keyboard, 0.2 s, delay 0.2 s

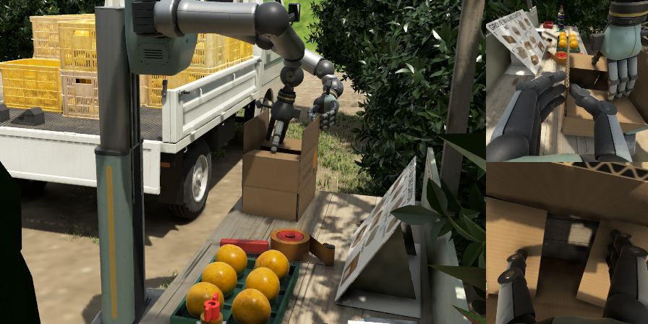R 118 470 1842, -20 98 2, 8 0 100, 126, tips 0 -75 145, 23 73 147, 0 73 147, -23 73 146. L 275 404 1917, -31 34 -89, -95 -2 32, 4, tips 0 12 145, 23 -11 146, 0 -10 146, -23 -10 147. Base. Camera 683, 1 28 96, 100 -3 0

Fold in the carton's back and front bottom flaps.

R> thumb 0 0 1 ring 0 -1 1 L> a11 f2 w3 k3 l9 x4 thumb 0 -4 -2 index 0 2 -1 middle 0 2 -1 ring 0 3 -1
